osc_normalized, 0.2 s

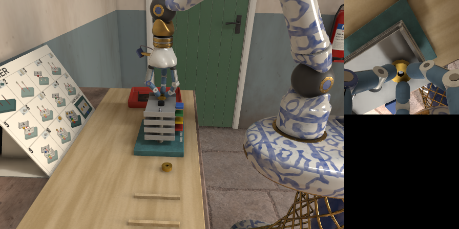R 496 -46 160, 1 0 -100, -88 -47 0, 15, tips 0 -15 144, 14 7 145, -13 9 144. Base. Camera 440 758 487, 3 -89 -45, -100 -4 2

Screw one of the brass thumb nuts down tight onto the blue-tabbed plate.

[-0.004, -0.005, 0.000, -0.001, -0.002, -0.656, 0.99, 0.000, 0.000, 0.000, 0.000, 0.000, 0.000, 0.000, 0.000, 0.000, 0.000, 0.000, 0.000]
